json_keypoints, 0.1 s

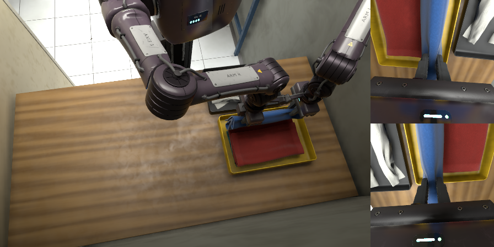R 404 47 164, 0 0 -100, 96 -27 0, 15. L 454 225 164, 0 0 -100, -96 27 0, 14. Base. Camera 588 -308 1012, -28 17 -94, 43 90 3
{"right": {"points": [404.4, 47.3, 283.8, 387.4, 51.7, 163.8, 421.2, 42.2, 163.8]}, "left": {"points": [454.3, 224.4, 284.1, 437.6, 229.4, 164.1, 470.6, 220.2, 164.0]}, "base": [0.0, 0.0, 0.000]}

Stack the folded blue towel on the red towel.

{"right": {"points": [406.6, 56.9, 278.0, 392.1, 60.8, 158.1, 420.8, 52.5, 158.0]}, "left": {"points": [456.8, 234.4, 278.1, 442.4, 239.2, 158.1, 470.9, 231.2, 158.0]}, "base": [-0.1, -0.1, 0.000]}
